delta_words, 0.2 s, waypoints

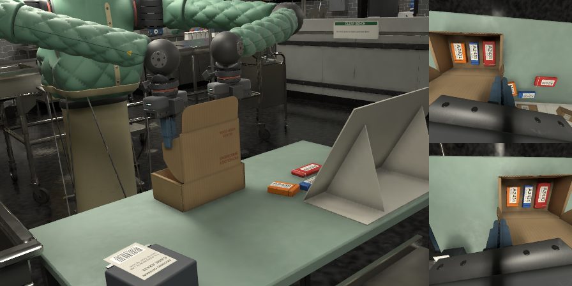R -133 324 1123, 0 100 -1, 62 1 79, 2. L 26 324 1258, 1 100 -1, 87 0 48, 2. Base. Camera 504, -2 28 96, 100 6 0

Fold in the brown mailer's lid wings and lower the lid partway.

R right 4 down 2 away 5 cw 9 close 2 L left 5 down 1 near 3 ccw 9 close 2 B500500500
